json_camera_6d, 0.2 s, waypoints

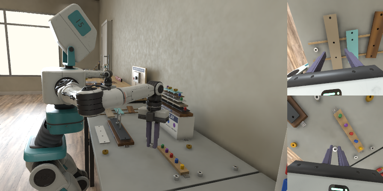R 39 222 877, -3 98 19, 90 11 -42, 21. L -298 80 1624, -4 98 20, 94 -3 33, 79. Base. Camera 477, 4 -98 -20
{"right": {"position": [0.039, 0.222, 0.877], "rotation": [0.434, -0.154, 0.888, 0.900, 0.111, -0.421], "gripper": 0.021}, "left": {"position": [-0.298, 0.080, 1.624], "rotation": [-0.334, -0.202, 0.921, 0.942, -0.035, 0.334], "gripper": 0.079}, "base": [0.000, 0.000, 0.000]}

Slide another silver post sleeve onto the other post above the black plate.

{"right": {"position": [0.013, 0.200, 0.916], "rotation": [0.433, -0.157, 0.888, 0.901, 0.118, -0.418], "gripper": 0.000}, "left": {"position": [-0.298, 0.080, 1.624], "rotation": [-0.334, -0.201, 0.921, 0.942, -0.035, 0.334], "gripper": 0.079}, "base": [0.000, 0.000, 0.000]}
